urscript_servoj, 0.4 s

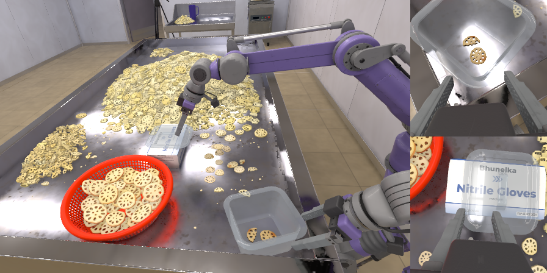R joints 5 44 89 3 57 -5, 728 -233 137, 43 0 -91, -1 -100 -1, 40. L joints 3 -12 128 21 52 -37, 363 132 97, 52 -25 -82, -43 -90 0, 77. Torso joints 281. Camera 522 472 605, 13 -81 -58, -99 -11 -6
servoj([0.0864, 0.7594, 1.5564, 0.0561, 0.9921, -0.0878]) # right
rq_move(127) # right
servoj([0.0521, -0.2107, 2.2421, 0.3654, 0.9076, -0.6476]) # left
rq_move(10) # left
set_torso([0.281])

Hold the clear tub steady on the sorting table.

servoj([0.1463, 0.9384, 1.4758, 0.0918, 0.9842, -0.1706]) # right
rq_move(137) # right
servoj([0.0576, -0.2117, 2.2410, 0.3702, 0.9090, -0.6545]) # left
rq_move(29) # left
